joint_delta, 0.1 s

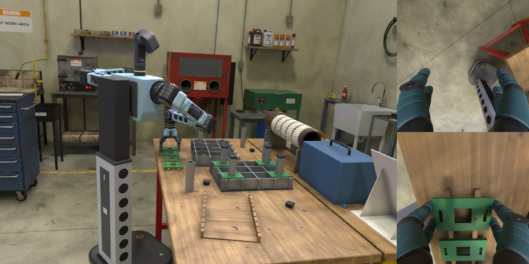R joints 53 19 -91 116 52 -93 130, 279 7 19, 1 0 -100, 83 -56 1, 97, tips 19 -56 131, 19 57 132, -19 57 132, -19 -57 132. L joints 81 118 -75 120 -83 95 -64, 272 509 232, 0 0 -100, 41 -91 0, 112, tips 19 66 131, 19 -66 131, -19 -66 131, -19 66 131. Torso joints 773. Base. Camera -868 -1456 619, 67 70 -25, 74 -68 6

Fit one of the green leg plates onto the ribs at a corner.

R501500501502501498501483t500537499i500448495m500447494r500553494
